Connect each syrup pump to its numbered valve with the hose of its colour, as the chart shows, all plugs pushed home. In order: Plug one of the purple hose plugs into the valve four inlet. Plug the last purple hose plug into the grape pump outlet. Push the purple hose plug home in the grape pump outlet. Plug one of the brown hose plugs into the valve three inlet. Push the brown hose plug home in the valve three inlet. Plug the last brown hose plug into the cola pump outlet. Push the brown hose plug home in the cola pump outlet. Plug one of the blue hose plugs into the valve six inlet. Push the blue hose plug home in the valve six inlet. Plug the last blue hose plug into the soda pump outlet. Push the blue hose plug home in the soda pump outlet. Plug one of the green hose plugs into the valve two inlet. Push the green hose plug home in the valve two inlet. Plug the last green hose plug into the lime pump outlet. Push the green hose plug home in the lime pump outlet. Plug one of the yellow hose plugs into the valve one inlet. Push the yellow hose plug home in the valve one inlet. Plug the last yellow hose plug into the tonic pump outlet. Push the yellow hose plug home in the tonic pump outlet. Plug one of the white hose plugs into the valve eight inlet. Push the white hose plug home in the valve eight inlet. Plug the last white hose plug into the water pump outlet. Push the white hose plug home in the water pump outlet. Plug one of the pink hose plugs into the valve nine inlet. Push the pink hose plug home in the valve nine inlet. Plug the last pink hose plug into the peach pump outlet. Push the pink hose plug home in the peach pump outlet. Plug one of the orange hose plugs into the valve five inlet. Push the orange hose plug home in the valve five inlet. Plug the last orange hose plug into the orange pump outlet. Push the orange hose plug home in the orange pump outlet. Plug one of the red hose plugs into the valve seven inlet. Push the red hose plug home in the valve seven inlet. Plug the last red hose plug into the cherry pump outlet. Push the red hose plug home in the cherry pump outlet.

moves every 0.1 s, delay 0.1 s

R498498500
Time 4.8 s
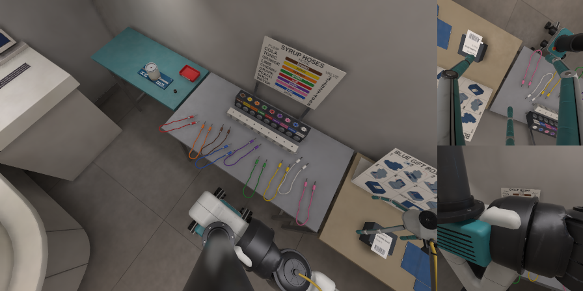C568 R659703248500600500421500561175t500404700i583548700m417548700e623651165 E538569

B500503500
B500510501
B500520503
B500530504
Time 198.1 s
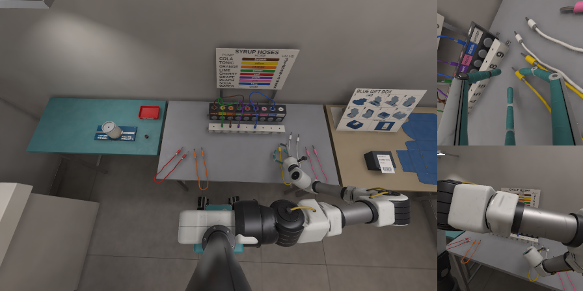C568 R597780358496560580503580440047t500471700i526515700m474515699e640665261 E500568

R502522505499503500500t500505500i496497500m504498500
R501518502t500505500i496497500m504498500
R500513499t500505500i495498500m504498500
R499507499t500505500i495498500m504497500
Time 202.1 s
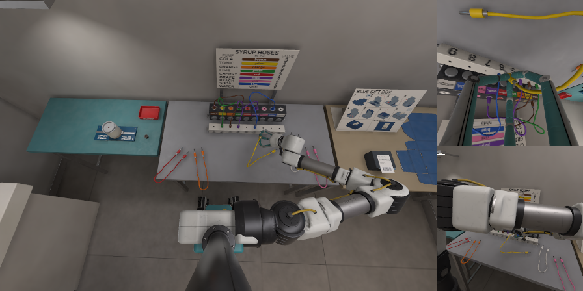C568 R560760369467582547407463499008t500493698i510504699m488505699e638663272 E500568

R456498505477527520500
R449498506479524517500
R441498507483520513500i478495491
R434498506488513508500
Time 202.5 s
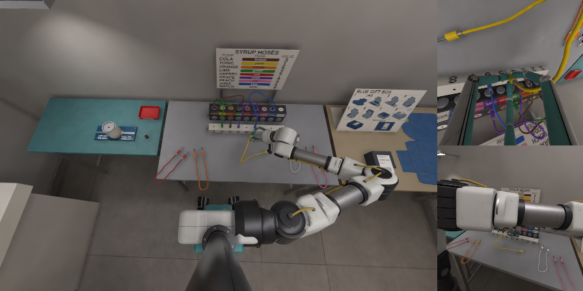C568 R544760371459584535425447541008t500493698i510504699m488505699e633667287 E500568

R430498507
R428498506
R427498507e465519546
R428498509e461518546
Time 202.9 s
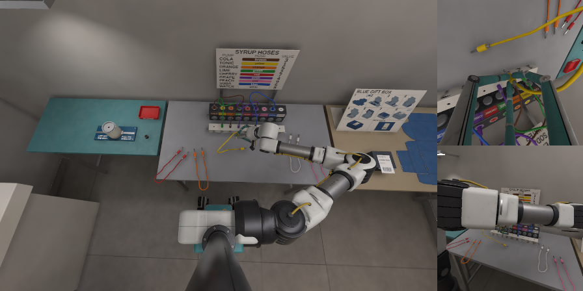C568 R524760373458585532432447551008t500493698i510505699m488505699e625672299 E500568

R430500515e457517545
R437503524e455515542
R447506535t500506498i478495491m520493492e454511539
R460508542e460506532
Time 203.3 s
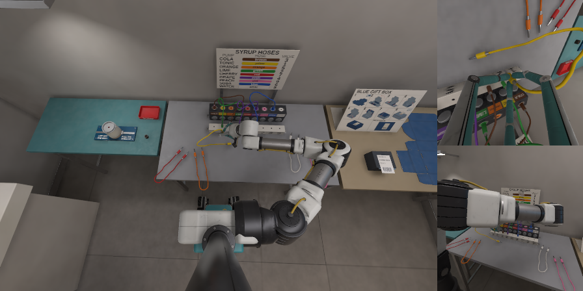C568 R501760378458585532432447551008t500493698i510505699m488505699e611678315 E500568

R473508543e467503525
R483507538e475501518
R490505530501501501500e482499513
R494503521e488500508
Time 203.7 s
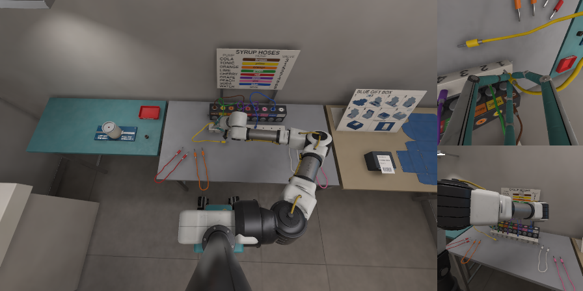C568 R491764393458585532432447551008t500493698i510505699m488506699e597680326 E500568

Re495501503
hold
hold
hold
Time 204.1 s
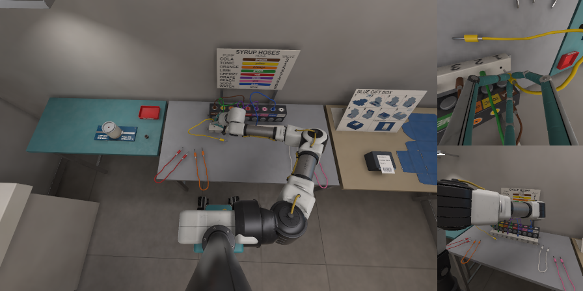C568 R490764397458585532433447551008t500493698i510505699m488506699e596680327 E500568

hold
Rt500505499i477495491
R499500498
hold
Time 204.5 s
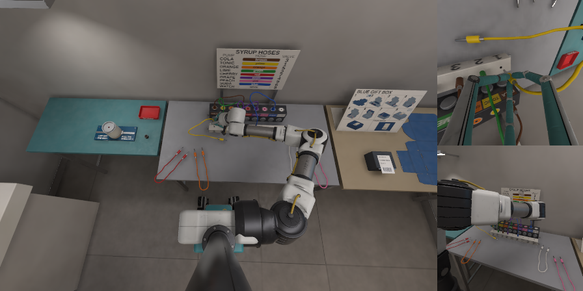C568 R490764397458584533433447551008t500493698i510505699m488505699e596680327 E500568

hold
hold
hold
hold
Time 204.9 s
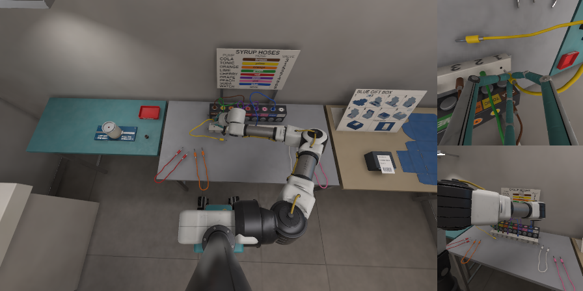C568 R490764397458584533433446551008t500493698i510505699m488505699e596680327 E500568

hold
Rm521494491
R499500499499500499500
R500502501497500499500
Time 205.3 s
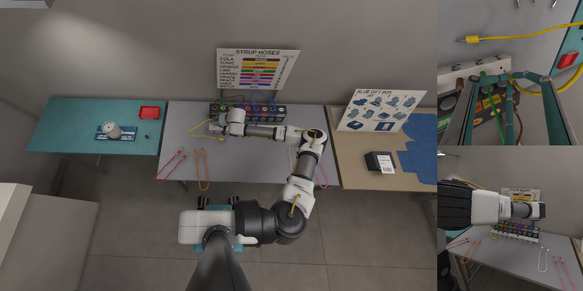C568 R490765397458585533433447551008t500493698i510505699m488506699e596680327 E500568

R500505502495500499500m521494492
R501507503494500499500
R500507503494500499500
R500507502i477495490
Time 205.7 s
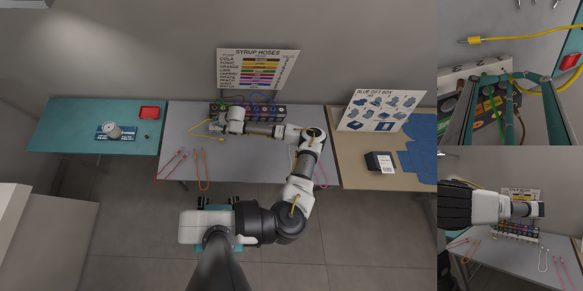C568 R490766397458586529432450553008t500493698i510505699m488506698e594679328 E500568

R499506500
R499507499
R499505499
R499503499
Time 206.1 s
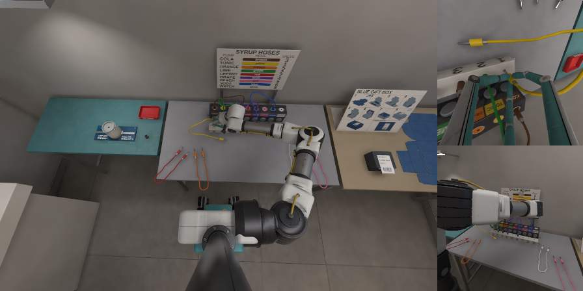C568 R490769398459588526432452555008t500493698i510506699m488506698e592679329 E500568

R499501499t500511495i481489492m519490493
hold
hold
hold
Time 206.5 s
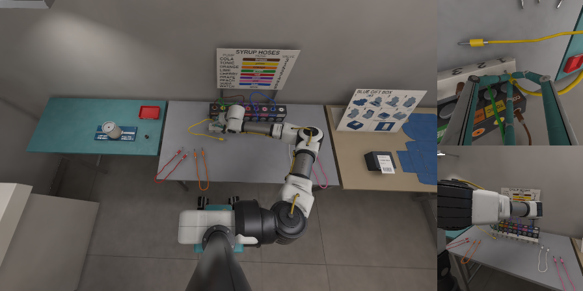C568 R490770398459587526432452555008t500494697i510505699m488506699e592680329 E500568

R499503499
R500506498t500514494i476488489m523488490
R500509498i475487489m524487490
R500510498
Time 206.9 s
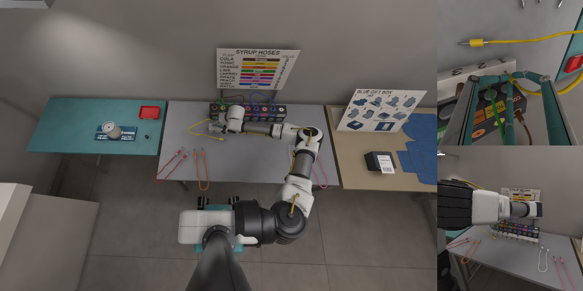C568 R490771398459587526432452555007t500495697i510505699m488506699e592680329 E500568

R500509498t500514495
hold
hold
hold
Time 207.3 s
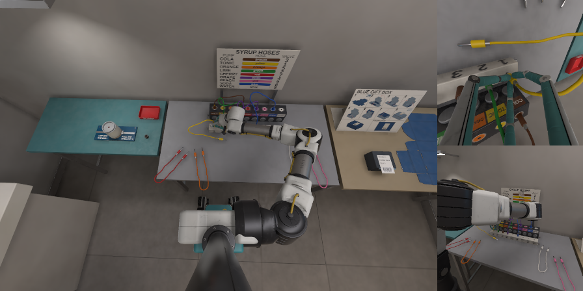C568 R490773398459587526432452555007t500496697i510505699m488506699e592682329 E500568

hold
hold
hold
hold
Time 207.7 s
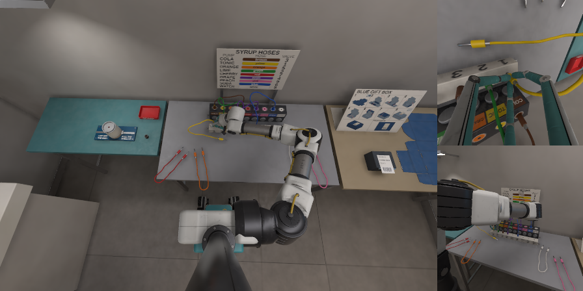C568 R490773398459587526432451555007t500496697i510505699m488506699e592682329 E500568

R499501499t500510496i479488490m521488491
R498500499499500498500t500499499i490495495m510494496
R496499500497499494500t500489502i502502500m499501500
R494498501494499489500t500487503i506505501m495503501
R493496503492499485500t500488503i506505501m495504501
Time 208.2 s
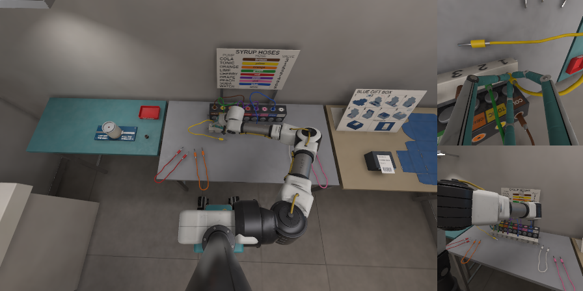C568 R490773398460588525431453555011t500492697i512505699m488506699e590681330 E500568

R492494503491499483500t500495501i505504501
R492494503491500483500t500499500i501501500m499501500
R492495503492500484500e455482520
R494496502494500488500e467487513
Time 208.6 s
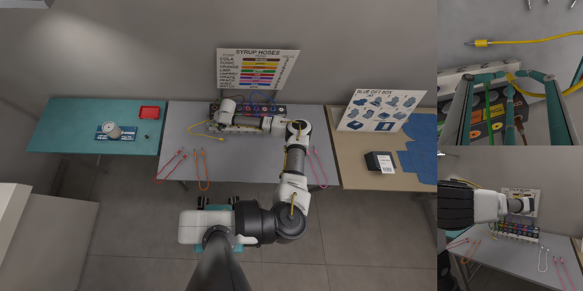C568 R489773398476596516424471558027t500481700i517510700m483510700e578676336 E500568

hold
hold
hold
hold
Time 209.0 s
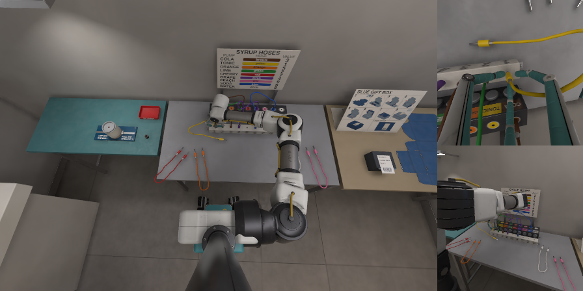C568 R489772399486598511422482559026t500481700i517510700m483510699e571672339 E500568

hold
R500499499t500506500i495497500m504497500
hold
Rt500506500i495497500m504498500
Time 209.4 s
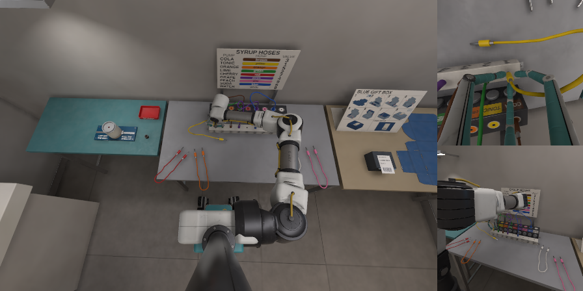C568 R489772399486598511421482559020t500484700i514508700m485508700e571672340 E500568

Rt500506500i495497500m504498500
Rt500506500i495497500m504498500
Rt500501499i499500499m505497500
R500503499t500513495i485491493m514492494
R500508499t500525489i470482484m528484485
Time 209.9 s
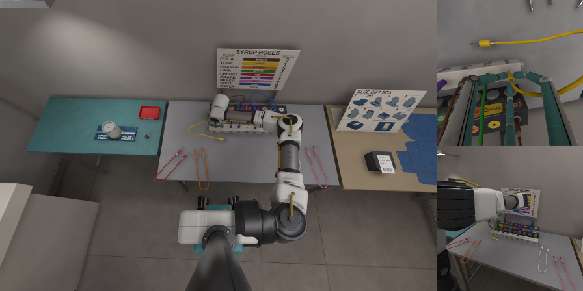C568 R490772399486598511422482559013t500488700i511507700m489506700e571672340 E500568

R500511498t500526489i468481484m530483484
R500514498t500526488i467479482m531481483
R499517498t500528487i464476479m534478480
R499519498t500530486i461473476m537475477
